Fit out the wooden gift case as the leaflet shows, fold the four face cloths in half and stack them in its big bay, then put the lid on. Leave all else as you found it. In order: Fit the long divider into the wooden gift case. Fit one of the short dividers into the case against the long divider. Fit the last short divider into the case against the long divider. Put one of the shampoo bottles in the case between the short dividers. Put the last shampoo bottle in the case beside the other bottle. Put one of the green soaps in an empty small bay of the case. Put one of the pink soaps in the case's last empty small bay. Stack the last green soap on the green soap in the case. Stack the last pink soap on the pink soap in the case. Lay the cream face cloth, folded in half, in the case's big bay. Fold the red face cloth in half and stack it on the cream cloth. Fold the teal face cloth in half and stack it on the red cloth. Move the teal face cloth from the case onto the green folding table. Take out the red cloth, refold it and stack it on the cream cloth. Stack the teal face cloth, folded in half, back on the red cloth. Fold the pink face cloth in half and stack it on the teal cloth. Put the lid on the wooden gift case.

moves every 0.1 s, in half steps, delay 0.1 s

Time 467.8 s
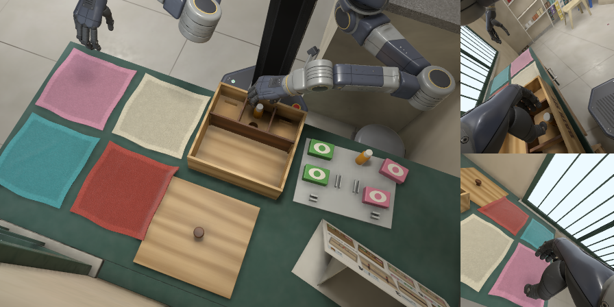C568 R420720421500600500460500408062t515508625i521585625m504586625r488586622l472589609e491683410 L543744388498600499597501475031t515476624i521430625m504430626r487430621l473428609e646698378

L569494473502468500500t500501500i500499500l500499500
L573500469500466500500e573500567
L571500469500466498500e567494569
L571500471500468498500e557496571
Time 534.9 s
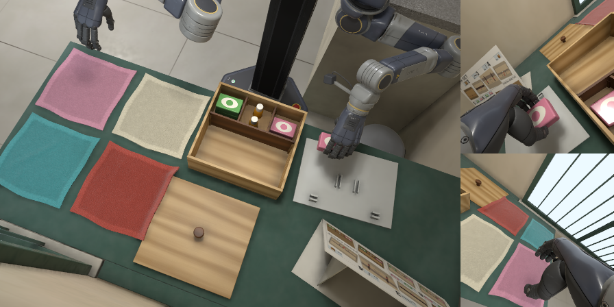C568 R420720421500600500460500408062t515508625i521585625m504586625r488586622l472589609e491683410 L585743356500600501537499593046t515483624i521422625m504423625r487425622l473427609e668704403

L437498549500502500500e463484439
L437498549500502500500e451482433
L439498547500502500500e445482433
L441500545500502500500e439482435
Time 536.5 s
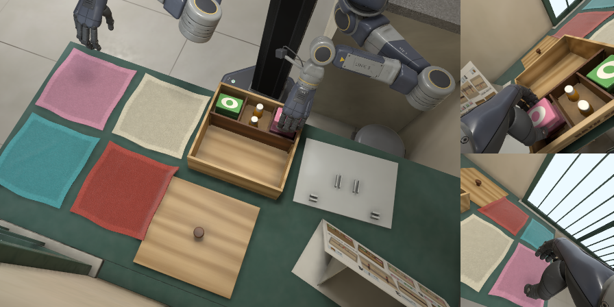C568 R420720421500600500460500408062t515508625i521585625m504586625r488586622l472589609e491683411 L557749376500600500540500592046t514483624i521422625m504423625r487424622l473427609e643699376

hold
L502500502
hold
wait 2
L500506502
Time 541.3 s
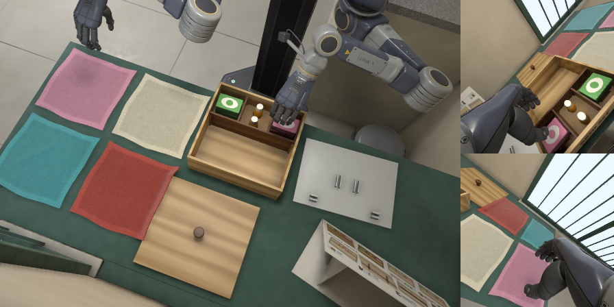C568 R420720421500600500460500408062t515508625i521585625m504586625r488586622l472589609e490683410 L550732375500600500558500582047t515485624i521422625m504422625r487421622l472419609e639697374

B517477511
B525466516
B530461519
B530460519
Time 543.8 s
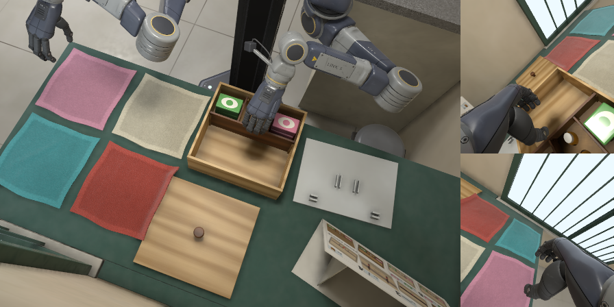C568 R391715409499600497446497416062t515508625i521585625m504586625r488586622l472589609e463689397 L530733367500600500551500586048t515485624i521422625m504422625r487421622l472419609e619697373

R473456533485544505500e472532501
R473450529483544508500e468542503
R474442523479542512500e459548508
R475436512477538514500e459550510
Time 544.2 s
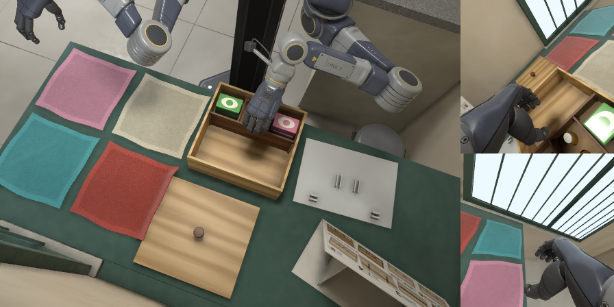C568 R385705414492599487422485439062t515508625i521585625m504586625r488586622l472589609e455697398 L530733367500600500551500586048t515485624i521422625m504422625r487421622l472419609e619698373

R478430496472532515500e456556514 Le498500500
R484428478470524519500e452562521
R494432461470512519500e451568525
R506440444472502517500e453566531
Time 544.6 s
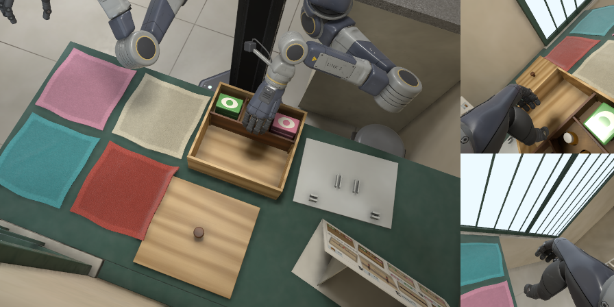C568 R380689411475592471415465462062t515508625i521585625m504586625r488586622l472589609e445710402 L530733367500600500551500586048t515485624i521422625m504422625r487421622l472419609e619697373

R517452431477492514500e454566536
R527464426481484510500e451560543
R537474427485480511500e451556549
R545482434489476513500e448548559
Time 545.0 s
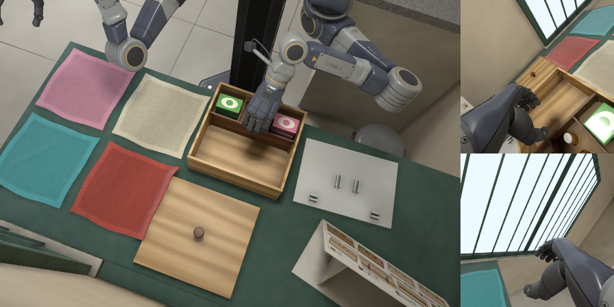C568 R384679395469584455421451463062t515508625i521585625m504586625r488586622l472589609e434722412 L530733367500600500551500586048t515485624i521422625m504422625r487421622l472419609e619697373

R550486445496472516500e443538567
R551488457504470522500e441526572
R551494469509470527500e440516578
R555504477515468530500e441508585
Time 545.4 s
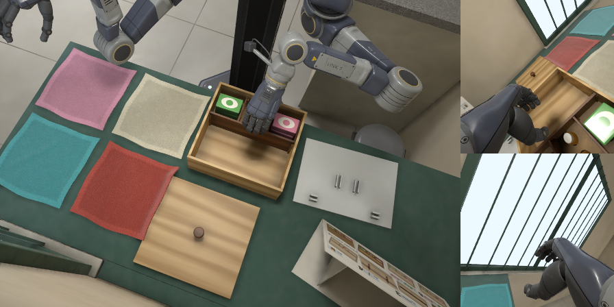C568 R395677384466579449438441449062t515508625i521585625m504586625r488586622l472589609e421728427 L530733367500600500551500586048t515485624i521422625m504422625r487421622l472419609e619697373

R554520481521468530500e447502587
R552540485525468527500e453500592
R551558491528468519500e461496591
R548576499531468511500e469496591
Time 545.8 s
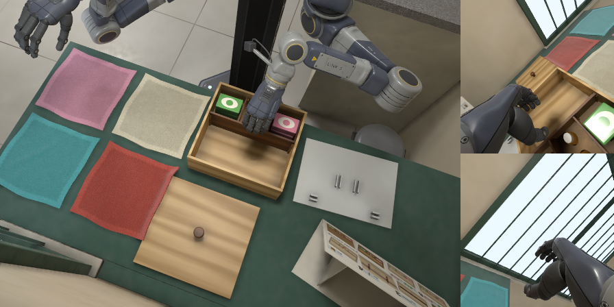C568 R406683379461580455464442427062t515508625i521585625m504586625r488586622l472589609e411727447 L530733367500600500551500586048t515485624i521422625m504422625r487421622l472419609e619697373

R546588507532470503500e477494588
R543596514532474497500e483494585
R542600522533476491500e488492583
R539598532531480487500e492492582
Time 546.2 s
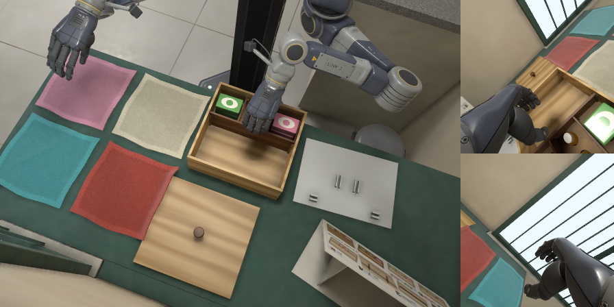C568 R415704381468589469481462410062t515508625i521585625m504586625r488586622l472589609e407726465 L530733367500600500551500586048t515485624i521422625m504422625r487421622l472419609e619697373

R538592538530482483500e497492574
R536584540528486481500e502494560
R534574540524488480500e505494555
R532564539520490480500e507494549
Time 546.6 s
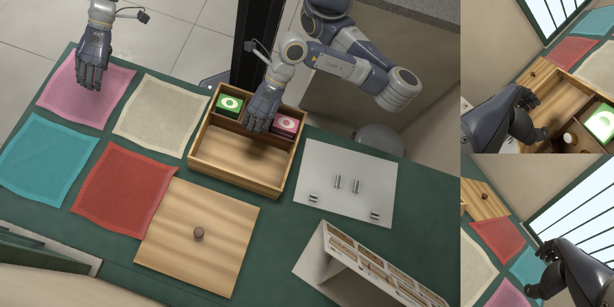C568 R424724390483598486489484402062t515508625i521585625m504586625r488586622l472589609e407725480 L530732367500600500551500586048t515485624i521422625m504422625r487421622l472419609e619697373

R530554537518494482500e506496543
R527544533516496483500e505496533
R523532526511496487500e503496528
R518522520509498489500e502496518
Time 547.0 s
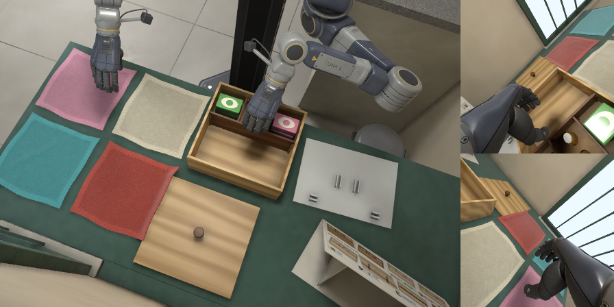C568 R431736398496600498493498400062t515508625i521585625m504586625r488586622l472589609e408724488 L530733367500600500551500586048t515485624i521422625m504422625r487421622l472419609e619698373

R511514515e503498510
hold
R504500502500498498500
hold
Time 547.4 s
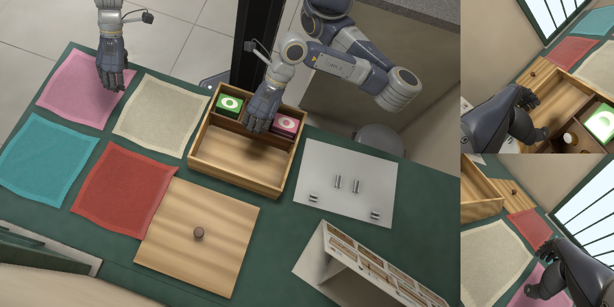C568 R433739400500600502493502400062t515508625i521585625m504586625r488586622l472589609e409724490 L530733367500600500551500586048t515485624i521422625m504422625r487421622l472419609e619698373

R500498502500500500500
R500498502
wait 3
R504498500
hold
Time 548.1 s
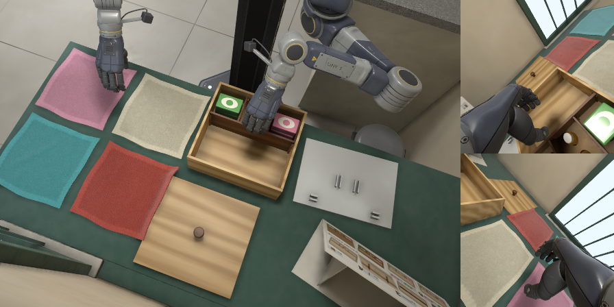C568 R433738400501600502494502400062t515508625i521585625m504586625r488586622l472589609e409724489 L530733367500600500551500586048t515485624i521422625m504422625r487421622l472419609e619697373

hold
R500500502m500499500r500499500l501500500 L500500502
R502506502t500501500l500498500 L487502505
R504512502t500499500i500499500m499500500r500498500 L471504509500502500500
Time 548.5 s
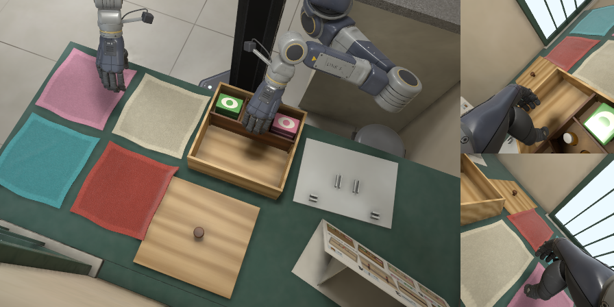C568 R433739400501600502494502400062t515508625i521585625m504585625r488586622l473588609e409724489 L529733367500600500551500586048t515485624i521422625m504422625r487421622l472419609e618697372

R504518500t500505500i500497500m500499500l500498500 L456504516500504500500
R504522498t500503500m500497500r500497500l500498500 L444506519500504500500
R504526498t500505500i500497500m500498500 L436508522500504500500
R506528501t500512499i500493500m500495500r500497500l500497500 L429510523500504500500r500501500e419484470
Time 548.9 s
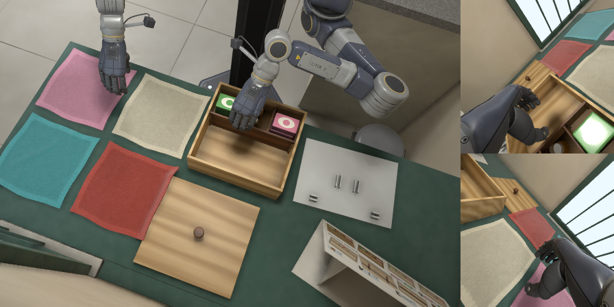C568 R434744399501600502494502400056t515512625i521582625m504583625r488583622l473585610e410728490 L517735371501600501554499584048t515485624i521422625m504422625r487421622l472419609e604695366

R506530501t500502500i500498500m500499500 L427510525500504500500e414484475
R506530501t500508499i500495500m500496500r500497500l500497500 L425510525500506502500e415492482
R508530499t500496500i500501500m500498500 L425510525500506502500e415496487
R508530499t500499500i500499500m500497500r500497500l500498500 L425508523500504502500e416498492
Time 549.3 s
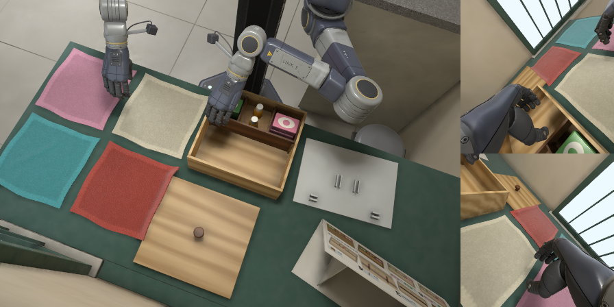C568 R435751399501600502494502400045t515519624i521577625m504580625r488580622l473582610e412732491 L500737376501600501557499582048t515485624i521422625m504422625r487421622l472419609e585693361

R506532499 L427510523500504500500e418500496
R506532501 L429512525500506500500l500501500e424502500
R508530499 L436520522e433506503
R508530499 L446528519500504502500
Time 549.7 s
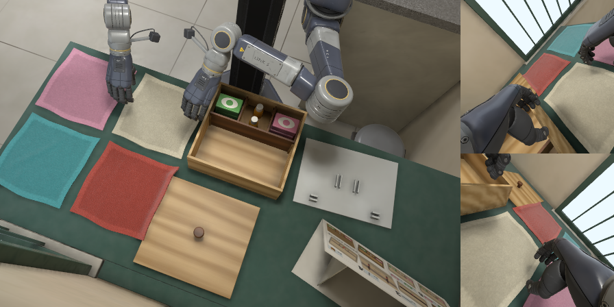C568 R436758399501600502494502400047t515516624i521578625m504578625r488578622l473581610e415737493 L485740380501600501560498580048t515485624i521422625m504422625r487421622l473420609e568693361

R508530499 L460540514
R508530499 L475552510
R506530499e510512505 L487564505
R506530499e510510505 L496572504
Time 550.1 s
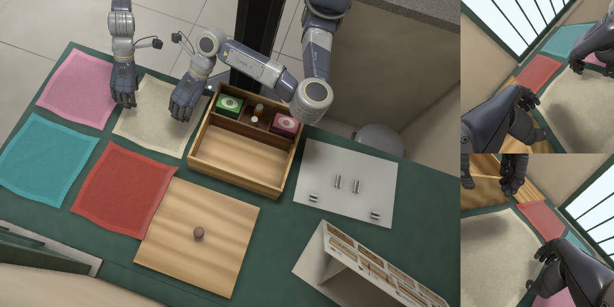C568 R437765398501600502494502400047t515516624i521578625m504578625r488578622l473581610e418740494 L478752382501600501561499580048t515485624i521422625m504422625r487421622l473420609e561699362

R508528499 L502572502500502500500
R508526499 L502566502e500530500
R506522501 L502560500e498526502
R504520500 L502552500e502528500
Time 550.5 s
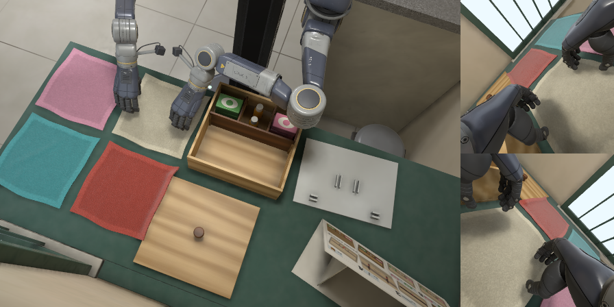C568 R438771398501600502494502400047t515516624i521578625m504578625r488578622l473581610e420743495 L477767382501600502561498579048t515485624i521422625m504422625r487421622l473420609e561706362

R504516500 L502542502e502524500
R504512500 L504532502e500520502
R502504500 L504516500e502510500
L502504500e500502500
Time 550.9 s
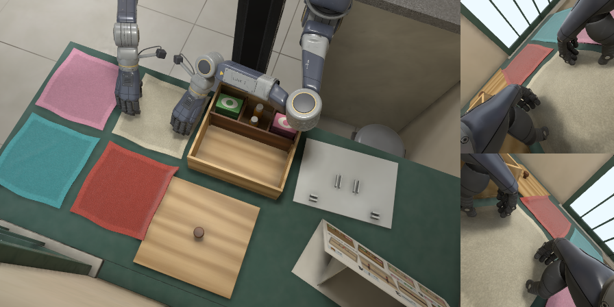C568 R438774397501600502494502400047t515516624i521578625m504578625r488578622l473581610e421745496 L478774383501600501561498579048t515485624i521422625m504422625r487421622l473420609e561710362

hold
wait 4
L504498500
hold
hold
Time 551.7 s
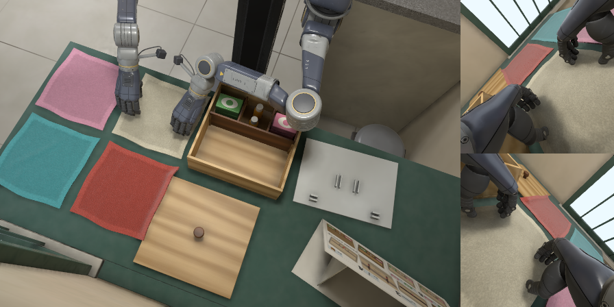C568 R438774397501600502494502400047t515516624i521578625m504578625r488578622l473581610e421745496 L478774382501600501561498579048t515485624i521422625m504422625r487421622l473420609e561710362

hold
R504500500 L502500502
R504502502 L502502502
R502502502 L502506502
L502506500
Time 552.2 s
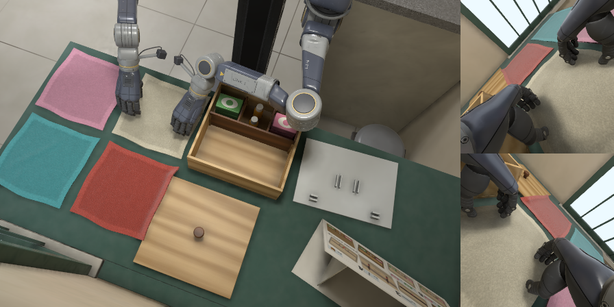C568 R438775398501600502494502400047t515516624i521578625m504578625r488578622l473581610e422745496 L478775383501600501561498579048t515485624i521422625m504422625r487421622l473420609e561711362

R502502500 L502506500
hold
hold
R502500502 L502502502
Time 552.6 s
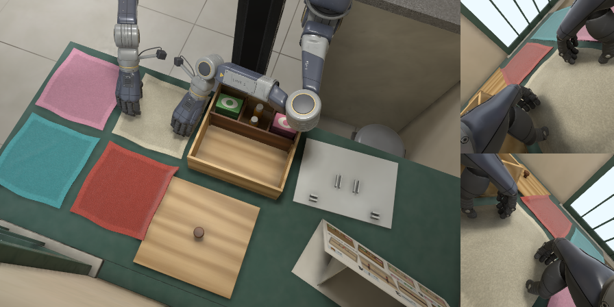C568 R438775397501600502494502400047t515516624i521578625m504578625r488578622l473581610e422745496 L478776382501600501561498579048t515485624i521422625m504422625r487421622l473420609e561711363

R502502502
hold
R502502500t500502500i500499500m500499500r500494500l500494500 L504500500t500496500i500502500m500501500r500506500l500506500
Rt500509499i500496500m500497500 L504502500t501488498i500506499m500503499
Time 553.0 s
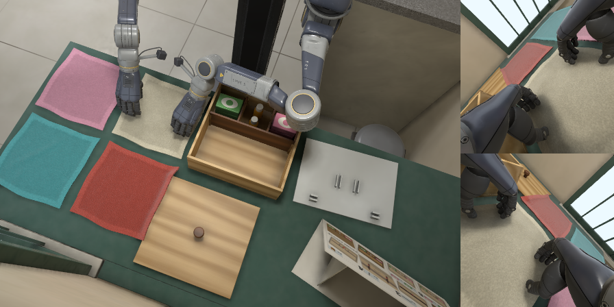C568 R438776398501600502494502400046t515516624i521577625m504578625r488577622l473579610e422746496 L478776382501600501561499579047t515484624i521422625m504422625r487423622l473421609e561711363

Rt500503500i500498500m500499500 Lt501480497i500510499m500506499
R502502502t500509499i500495500m500497500r500497500l500497500 L502502502t501481496i500511499m500507499r500503499l500503500
Rt501510498i500493499m500495499r500497500l500496500 L502504502t500491498i500507499r500504500l500504500
Rt500507499i500495499m500496499 Lt500500501i500504500m500505500r500506500l500506500
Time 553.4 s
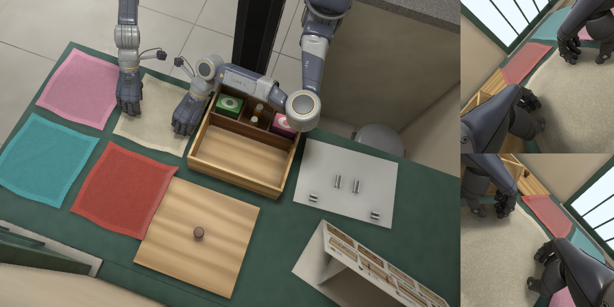C568 R438776397501600501494501400033t515526623i521573625m504575625r488571622l473573610e422746496 L478776382501600501561499579019t516464621i521431624m504428624r487429622l473427609e561712363

R502502502t500502500m500496500r500497500l500496500 Lt500505502r500506500l500505500
Rt500498501i500499500r500497500 L504504502t500506502i500501500l500504500
Rt500497501l500497500 Li500501500r500503500l500503500
R502502502i500500501m500498500r500498500 Lt499504501
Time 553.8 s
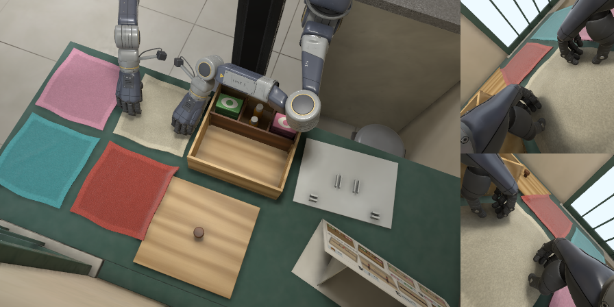C568 R438776397501600501494501400029t516527624i521570625m504572625r488567622l472569610e423746496 L477776382500600501561499579023t516469623i521432625m504431625r487435622l473433609e561712363

Rt500497501r500498500 Lt499504501
Rm500498500l500499500 L504506502t499504501i500500501
Lt499504501m500500501
Rt499496500i500502500m500499500r499503500l500503500 Lt499506501i500498501m500498501r500496500l500496500
Rt499495500i500503500m500501500r500507500l500507500 Lt499508501i500495500m500496501r500492500l500492500
Rt499494500i500504500r500508500l500508500 Lt499508501i500495500r500491500l500491500
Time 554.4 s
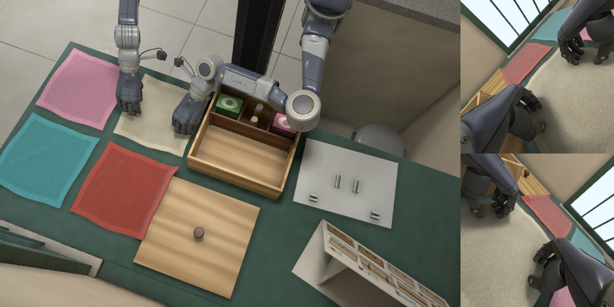C568 R438776397501600501494501400032t515525624i521570625m504572625r487569622l472571610e423746496 L477776382500600501561499579028t515473624i521431625m504430625r487432622l473430610e561712363

Rt500495500m500501500 L504504502t500508500i500494500m500496500
Rt500495500i501503500 Lt500507501m500495501
R502504500t500496500i501503500 Lt500507501i500494501
Rt500496501i501503501
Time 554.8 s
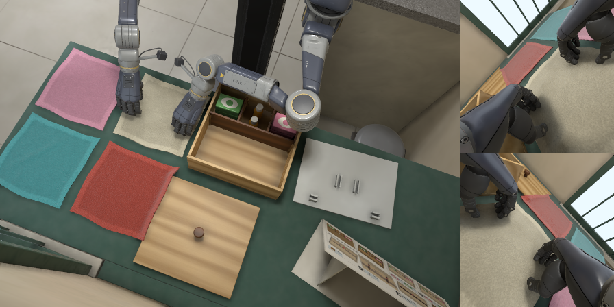C568 R438776398501600501494501400037t515520624i521572625m504573625r488574622l472576610e423746496 L478776383500600501561499579036t515479624i521428625m504428625r487426622l473424609e561712363

R502502500t500503500i500500501r500494500l500494500 L502506500t500498500i500498501m500499501r500506500l500506500
Rt501512499i500495500m500498500 Lt501492499i500502500m500501500
Rt502521495i500491498m500495499 Lt501486497i500505499m500502499
Rt501520495i500490498m500494499r500497500l500497500 L502504500i500505499m500503499r500502500l500502500
Rt501515496i499490498m500493499r500497500l500497500 Lt501485496i500508499m500505500r500502500l500502500
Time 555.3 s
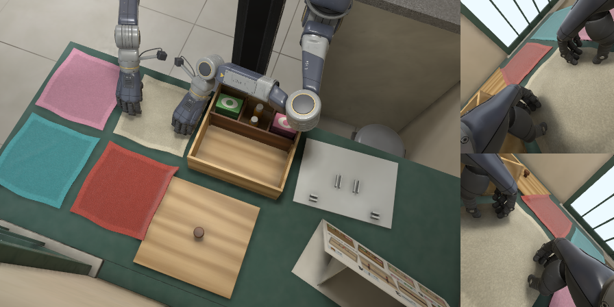C568 R438776397501600501494501400020t516534622i521567625m504570624r488568622l472570610e423746496 L478777382500600501561499579026t516471623i521430625m504429624r487432622l473430609e561712363

Rt500505499r500496500l500496500 L504504502t501488497i500509499m500504500
R504502504t500497502i500497500r500496500l500496500 Lt501492498m500504500r500502500l500502500
Rt499493503i500500501m500498501r500496500l500496500 Lt500500501i500505499m500503500r500503500l500503500
R502502502t499492503r500496500l500496500 Lt498517504i500496501m500498501r500497500l500497500
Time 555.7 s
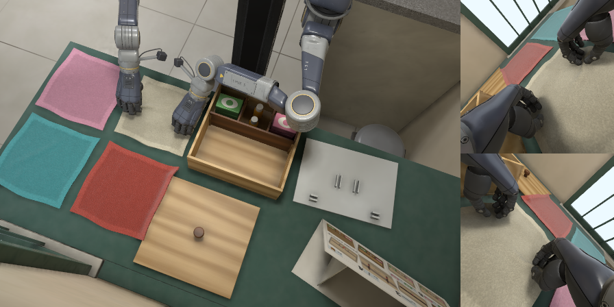C568 R438777397501600501494501400008t517541620i521562624m504566624r488564622l472566610e423746496 L477777382500600501561499579008t517458620i521435624m504433624r487434622l473432610e561712363

R502504502t499494502 L506506503t498517504i500494501
R502498502500500500500r500497500l500498500 L502498500500500500500m500496502
Rm500498500 Lt499508502i500494502
Rl501499500 Lt500506501m499497501
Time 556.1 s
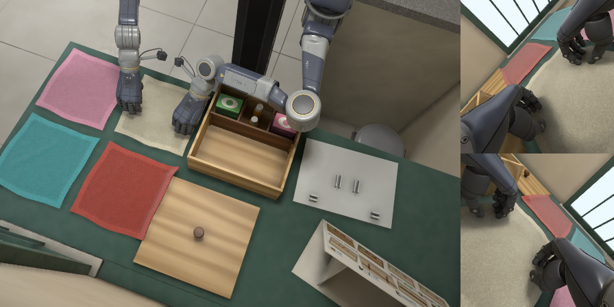C568 R438776397501600501494501400014t516535623i520562625m504565625r488560622l472562610e423746496 L477776382500600501561499579027t515473624i521431625m504431625r487431622l473429609e561712363

L502502500i499497501
R502500500
Rt500498501
Ri500501500 Li500497500
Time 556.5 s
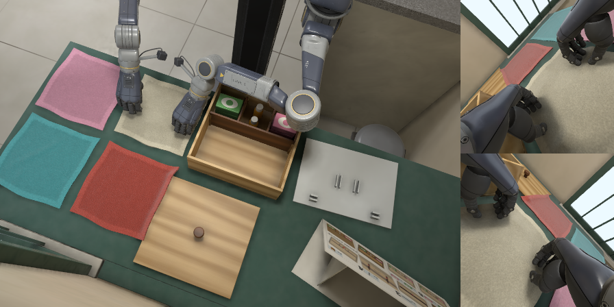C568 R438776397501600501494501400015t516533623i520562624m504564625r488559622l473561610e423746496 L477776383500600501561499579031t515477624i521431625m504431625r487431622l473429609e561712363

Rt500498501 Lt501500500i500501500m500499500r500502500l500502500
R502502502r500501500l500501500 Lt500499500r500503500l500503500
Rt500497501i501502501r500504500l500503500 L502504498t501494499i500504499m500501500r500506500l500506500
R502502500t499496501m500500501r500505500l500505500 Lt501490498i500506499m500502500
R502504500 L504506500
Rt499496501i500502501 Lm500502500
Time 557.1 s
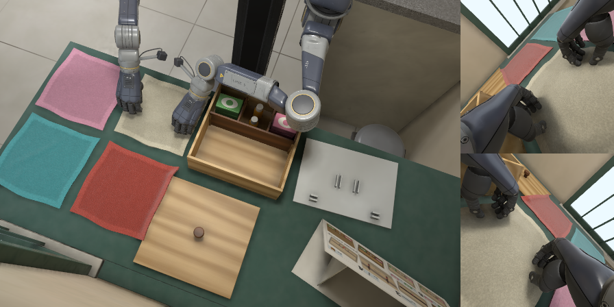C568 R438776397501600501494501400016t515532624i521562625m504564625r488564622l473566610e423746496 L477776382500600501561500579021t516469623i521434625m504433625r487437622l473435610e561712363

Rt499495501i500503501r500501500 Lt500499500r500502500l500502500
Lt499502501i500502500
R502504502i500504500 L504506502t499503501
Rt499495501i500504501m499501500 Lr500501500
Rt500502501i500498501m500496500r500496500l500495500 Lt500499500i500504499m500502500r500501500l499501500
Rt500504500m500495500r500495500l500494500 Lt501487497i500509498m500505499
Rt500505500i500495500r500495500l500494500 Lt503475491i499516495m501508498
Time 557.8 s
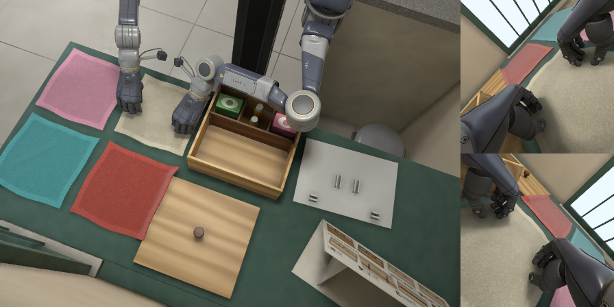C568 R438776397501600501494501400016t515532625i521562626m504562626r488562622l473563610e423746496 L477776382500600500561500579017t516467623i521436625m504435625r487439622l472437610e561712363

R502504502t500507499i500492499m500494499r500495500l500494499 L504504502t504469486i499520493m501510497r500501500l500502500
Ri500492499m500494499r500495500l500494500 L504504502i499517493m500509497r500503500l500503500
Rt500506500i500493500m500494500r500495500l500494500 Lt502486493i500514495m500507498r500504500l500504500
Rt500505500i500493500m500495500r500494500l500495500 L504504502
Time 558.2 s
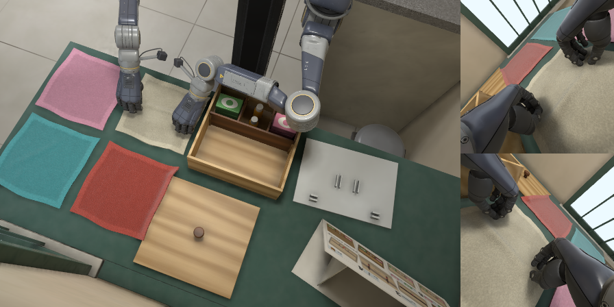C568 R438776397501600501494501400006t515536625i521557626m504558626r488556622l472555610e423746496 L477777382500600501561499579000t517448617i521443623m504445622r487442622l472440610e560713363

R502498500500500500500t500506500i500492499m500494500r500494500l500494500 L502500500500500500500t498515508i500497502m500497504r500504500l500504500
Rt500508499i500491498m500498499r500494500l500495500 L500500502t499512508i499500502m500499504r500506500l500506500
Rt500508499r500495500 Lt499510506i499501501m500500502l500506500
R500502502t500506498m500496498 Lt500500502i500502501m500503501r500506500l500506500
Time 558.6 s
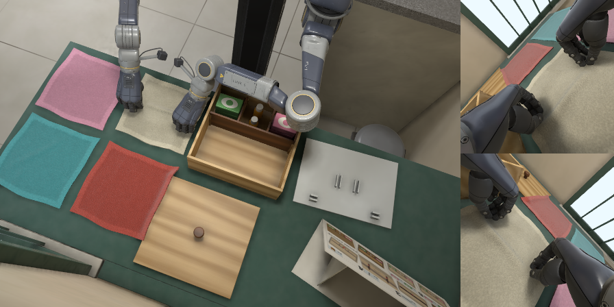C568 R439776397501600501494501400000t515539626i521549625m504557626r488549622l472549610e423746496 L477776382500600501561500579000t515458624i521445625m504445625r487448622l472446610e561712363

Rt500508497i499497499 Lt500497501i500504501m500504501r500505500l500505500
Lt500498501i500502501m500501501r500502500l500502500
R500498500t500506498i500499500r500501500l500501500 L504500502t500509500i500494500m500493500r501492499l500490500
R500494502t500503499i500502500m500497499r500503500l500503500 L504496502t500509499m500493499r500490500l500492500
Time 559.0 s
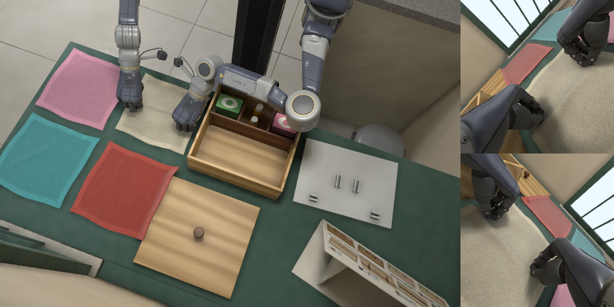C568 R439776397501600501494501400000t515540625i521549625m504556626r488547622l472549609e423746496 L477776382500600501561499579000t515458625i521446626m504446625r487450622l472448610e561712363

R500490504498500502500t500495499i500510501m500504499r500512500l499510500 L504492504498500500500t500512498i500492498m500491499r500492500l500491500
R501488506496500504500t500484500i500518501m500512499r499523501l499524500 L507488507496500502500t500518498i500485498m500486500r500486500l500487499
R504490504496502504500t501477499i500525500m500524499r500530501l500527500 L507488507496500502500t500519500i500481499m500485500r500484500l500482500
Rt500472500i500526500m500525500r500528499l501525500 Lt500522501i500477501m500481501r500480500l500479501
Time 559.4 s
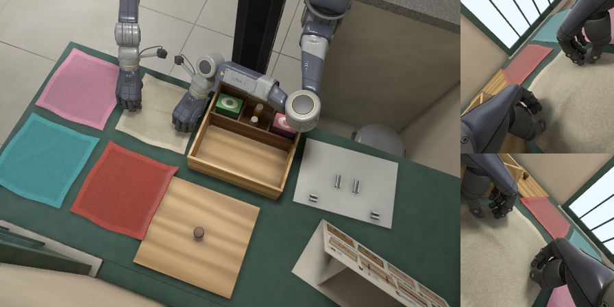C568 R438774398499600499494498400024t515527625i521565626m504567625r487569623l471570610e423746497 L478774383500600499561501579032t515477623i521430624m504431625r488434622l472431609e561712363

Rt500472499i500529499m500525500r501520499l500524497 L502498502t500523501i500477501m500480501r500478501l499478499
Rt500477500i500525499m500521500r500520499l500520496 Lt500520501i500479501m500476501r500475500l499478495
Rt500485500m500515500l501513496 Lt500515500m500483500r500482500l501485495
Rr500509499l501506498 Lm500490499r500489499
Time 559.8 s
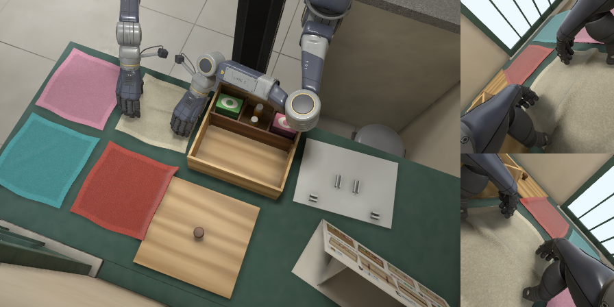C568 R438774398499600498493498400084t515497624i521597625m504596625r487596622l472597606e423746497 L478774383500600499561501579084t515502625i521402626m504405626r487405622l471404606e560711363

hold
Ll500498500
Lr500499500
R504504504 L504504504
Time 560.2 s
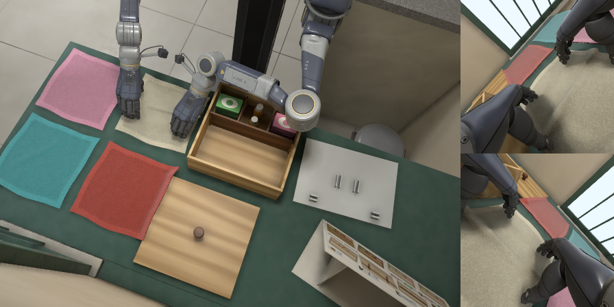C568 R438774398499600498493498400089t515495625i521598625m504598625r488599621l473597606e423746497 L478774383500600499561501579089t515505624i521401626m504401625r487402622l472401605e560711363

R507510511500498500500 L505512509
R507510511 L507516509
R505506507 L504512504
L502508502
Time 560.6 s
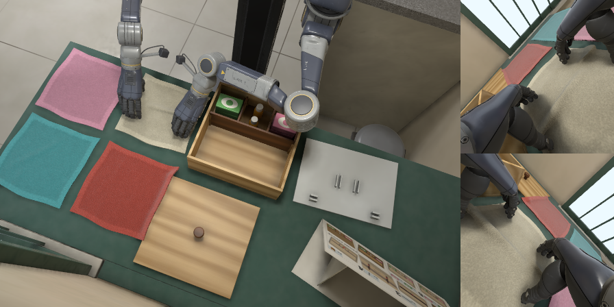C568 R439776399499600498494498400089t515495625i521599625m504598625r488599621l473597606e425747500 L478776384500600498561502579089t515505624i521401626m504401625r487401622l473403606e560713363

R502502500
hold
R502504500 L504504502
Lt501499500
